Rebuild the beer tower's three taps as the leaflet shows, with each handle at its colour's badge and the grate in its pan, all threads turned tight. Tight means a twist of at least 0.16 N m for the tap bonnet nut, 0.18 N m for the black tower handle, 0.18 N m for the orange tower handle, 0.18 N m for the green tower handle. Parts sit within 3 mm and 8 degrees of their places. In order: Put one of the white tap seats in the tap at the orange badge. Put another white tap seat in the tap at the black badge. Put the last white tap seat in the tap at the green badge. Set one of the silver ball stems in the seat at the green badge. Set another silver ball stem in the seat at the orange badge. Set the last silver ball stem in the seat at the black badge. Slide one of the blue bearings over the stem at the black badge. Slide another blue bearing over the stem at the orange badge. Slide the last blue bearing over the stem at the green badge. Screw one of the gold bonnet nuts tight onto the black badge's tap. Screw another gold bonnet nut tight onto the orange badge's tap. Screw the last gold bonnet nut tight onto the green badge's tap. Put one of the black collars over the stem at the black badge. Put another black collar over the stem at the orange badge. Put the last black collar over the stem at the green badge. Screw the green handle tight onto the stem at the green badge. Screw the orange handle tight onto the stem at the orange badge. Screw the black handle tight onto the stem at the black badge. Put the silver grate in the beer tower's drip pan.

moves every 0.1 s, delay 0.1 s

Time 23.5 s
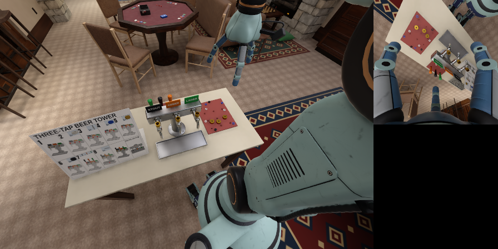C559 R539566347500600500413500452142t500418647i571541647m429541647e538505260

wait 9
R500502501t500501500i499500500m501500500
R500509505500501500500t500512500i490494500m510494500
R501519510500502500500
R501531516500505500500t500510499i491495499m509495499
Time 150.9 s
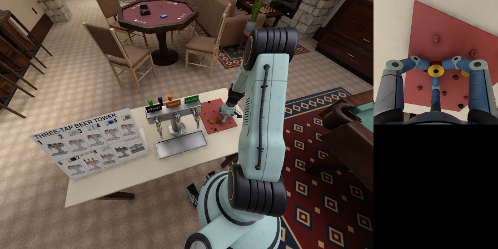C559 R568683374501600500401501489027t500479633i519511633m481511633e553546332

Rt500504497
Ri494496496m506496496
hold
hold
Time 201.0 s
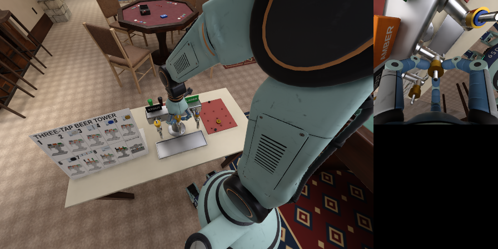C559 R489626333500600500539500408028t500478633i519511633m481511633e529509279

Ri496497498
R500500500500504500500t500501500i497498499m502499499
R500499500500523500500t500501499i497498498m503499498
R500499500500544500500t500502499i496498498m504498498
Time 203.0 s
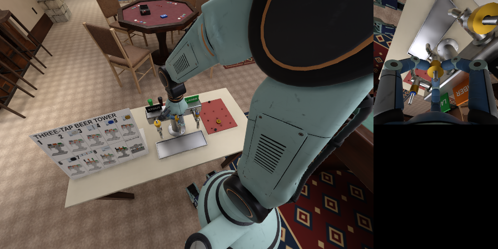C559 R489626333500600500469500595026t500479632i518510632m482510632e529509279

R500499500500556500500
R500499500500556500500
R500500500500555501500
R500500500500555501500
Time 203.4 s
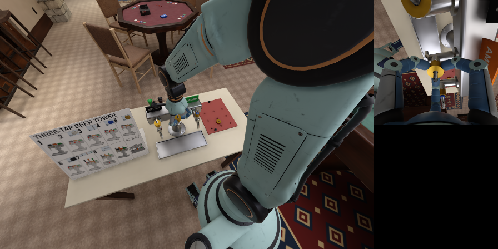C559 R489626333501600500550500586026t500479632i518510632m482510632e529509279

R500499500500555500500
R500499500500555500500i493499497m505495497
R500499499500555500500
R500499500500556500500t500503499i495499498m504496498
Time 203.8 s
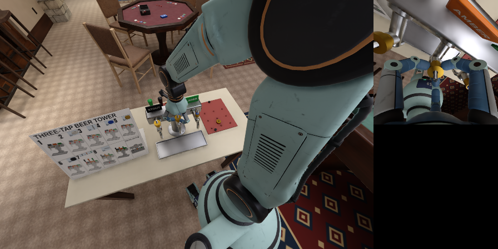C559 R489626333500600500598500522026t500479632i518510632m482510632e529509279

R500500500500556500500t500501499i498499499m502499499
R500500500500549500500t500499500i501500500m500501500
R500500500500509500500t500497500i503501500m498502500
R500500500500467500500t500497500
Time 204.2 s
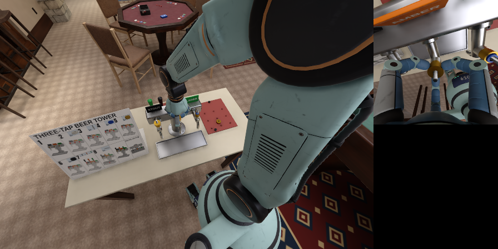C559 R489626333500600500584500446027t500478632i518510632m481511632e529509279

R500500500500448500500
R500500500500445500500
R500500500500445500500i501501500m499500500
R500500500500445500500
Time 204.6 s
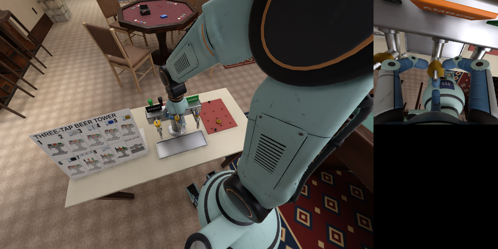C559 R489626333500600500600500506032t500475632i520512632m479512632e529509279

R500500500500444500500i501501500
R500500500500444500500
R500500500500444500500m499501500
R500500500500445500500
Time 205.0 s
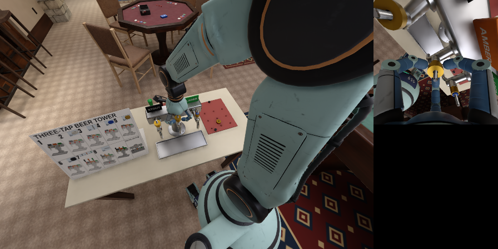C559 R489626333500600500563500578034t500475632i521512632m479512632e529509279

R500500500500445500500
R500500500500445500500
R500500500500443500500t500500501i501500501
R500500500500444500500t500505501i496498501m504497500
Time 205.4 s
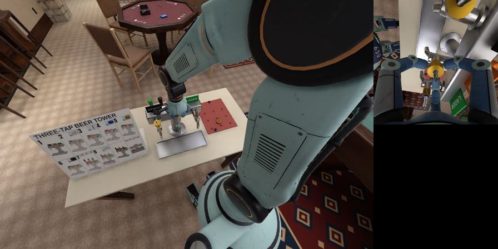C559 R489626333500600500485500599034t500475632i521513632m478513632e529509279

R500500500500445500500
R500500500500449500500i495497500m504498500
R500500500500468500500t500499499i500499499m504498500
R500500500500488500500t500501498i497498497m502499498
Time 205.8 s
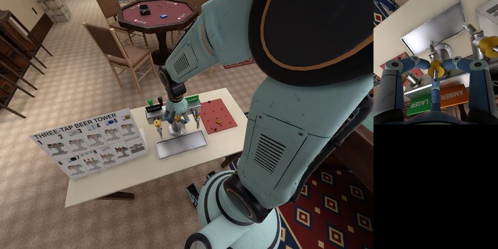C559 R489626333500600500418500557028t500478633i519512634m481511633e529509279

Rt500503497i495496496m505498497
hold
R500499500500504500500i494496497
R500499500500523500500t500506497i490494494m509495494
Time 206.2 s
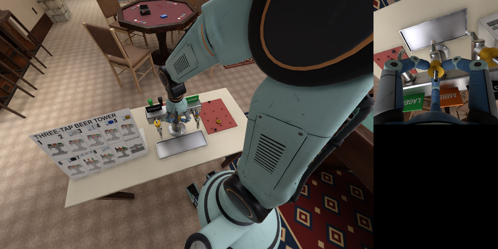C559 R489627333500600500412500548026t500479632i518511632m482510632e529509279

R500499500500544500500t500509495i487492491m512493491
R500499500500554500500t500510495i485492491m513492491
R500499500500556500500t500511494i484492489m515491490
R500499500500556500500t500512493i483491488m516490488
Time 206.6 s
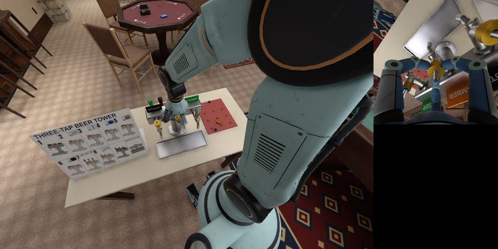C559 R489627333500600500450500586025t500479632i518510632m482510631e529509279

R500499500500556500500t500513492i482490487m517490487
R500499500500555500500
R500499500500554500500
R500499500500543500500
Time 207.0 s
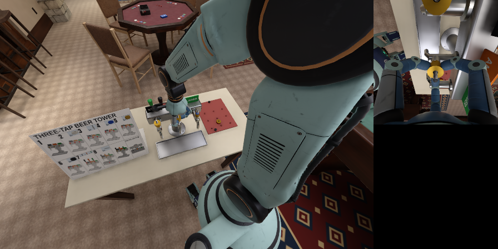C559 R489627333501600500531500595024t500480632i517510632m482509631e529509279

R500499500500531501500
R500499500500526501500
R500499500500524500500t500509495i487493492m513492491
R500499500500525500500t500510494i486493490m513491490
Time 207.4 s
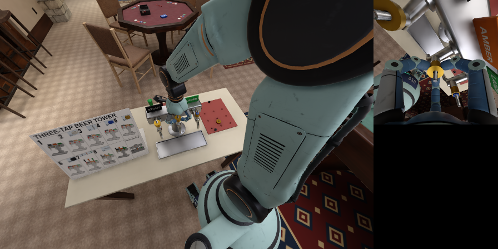C559 R489627333500600499575501566024t500480632i517509632m483510631e529509279

R500499500500525500500t500511493i483493489m515490489
R500499500500525500500t500513492i481493487m516488487
R499499500500524500500
R500499500500519500500i480494487m515486487
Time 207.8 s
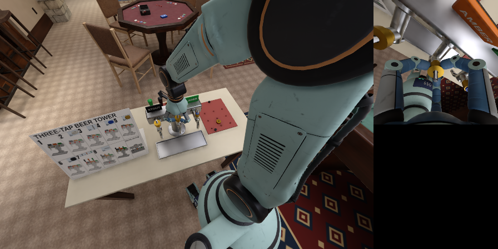C559 R489627333500600499594500535025t500480632i519508632m484512631e529509279

R500500500500496500500
hold
hold
hold
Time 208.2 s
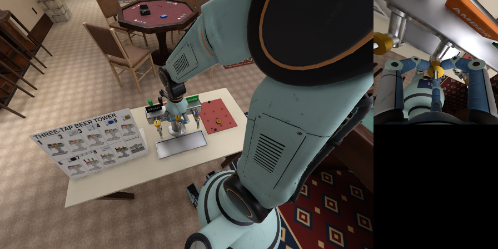C559 R489627333500600499595500531024t500480632i518509632m483511631e529509279

hold
R500499500t500509495i485494491m512490491
Rt500503498i494498497m504496497
Rt500499500i501500500m499500500
Rt500497500i502501500m497502500
Rt500495500i504502500m496502500
Rt500494500i504504500m495502500
Rt500497500i504504500
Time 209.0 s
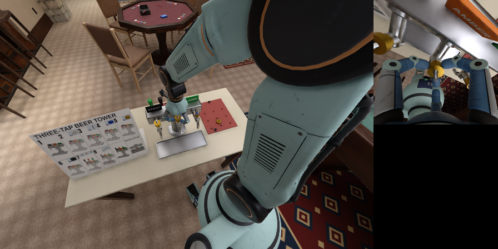C559 R489627333500600499595500530031t500476632i521510632m480512632e529509279

R500498500t500497500m497501500
R500489500t500499500
R501477500
R503466501501497500500
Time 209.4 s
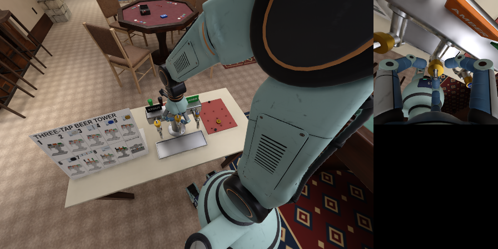C559 R489625333500600499595500530040t500472632i524514633m476514632e530508278

R508460504500492500500
R521465511500481500500
R535476517500471500500
R544489522500464500500
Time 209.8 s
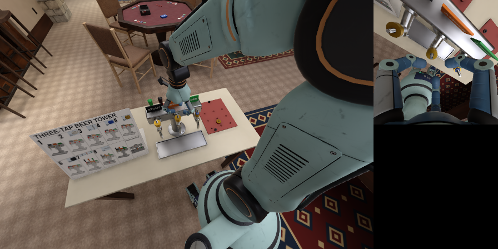C559 R494609335500600500590500544040t500472632i525514633m476514632e536506271

R548499524500460499500
R549509524500458499500
R547516523500456499500
R547522522501453499500
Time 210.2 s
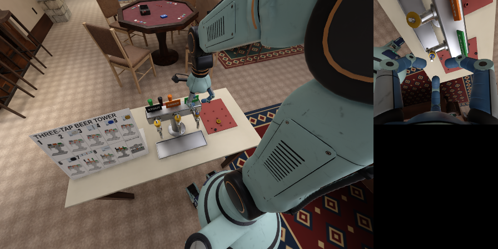C559 R513608344499600499552501586040t500472632i525514633m476514632e537506271

R545527521501452499500
R541531520501453499500
R539534519501452499500
R536538518501452499500
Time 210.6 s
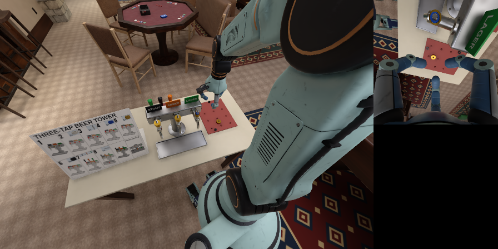C559 R532618353499600499484500599040t500472632i525514633m476514632e537508281

R533541516501453499500
R530545514501453499500
R526547512501454499500
R521550510501456499500
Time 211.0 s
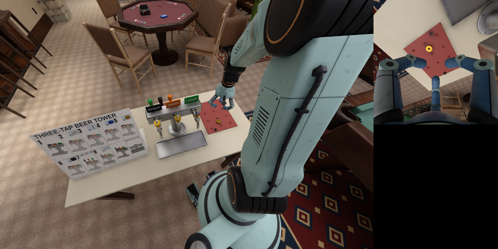C559 R547635360499600499423500564040t500472632i525514633m476514632e540514297

R517553508501458499500
R513553506501462499500
R508551503501466499500
R504539501501477499500
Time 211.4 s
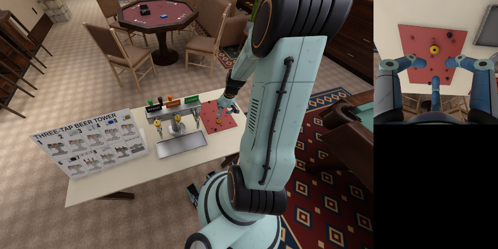C559 R555657364500600499400500507040t500472632i525514633m476514632e544525314

R501528499500486500500
R500515499500494500500
R500506500501498500500
R499502500
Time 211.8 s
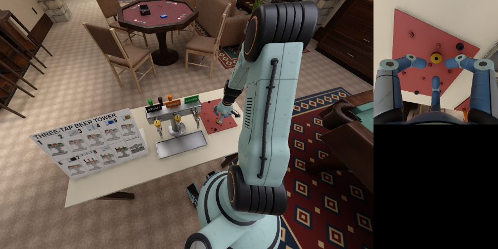C559 R556670364500600499402500483040t500472632i525514633m476514632e546532322

hold
hold
hold
R500508500500497500500
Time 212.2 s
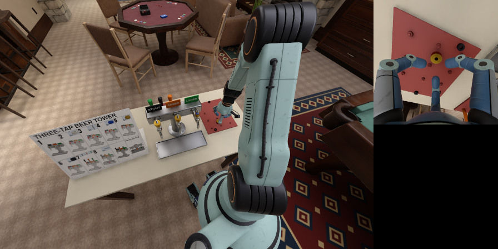C559 R556670364500600500402500482040t500472632i525514633m476514632e546533322

R499516500499494500500
R498521500499495500500
R498522501500496500500
R499519501
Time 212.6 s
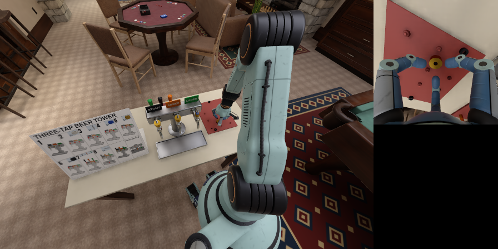C559 R555677364500600499403500476040t500472632i525514633m476514632e546537325

R500514500
R500510499
R500506500
hold
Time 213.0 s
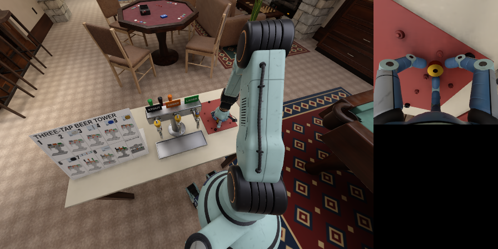C559 R555683364500600499403500474040t500472632i525514633m476514632e546541329

R500501500
Rt500506500i496498500m504498500
hold
Ri496498500
Rt500503500i496498500m504498500
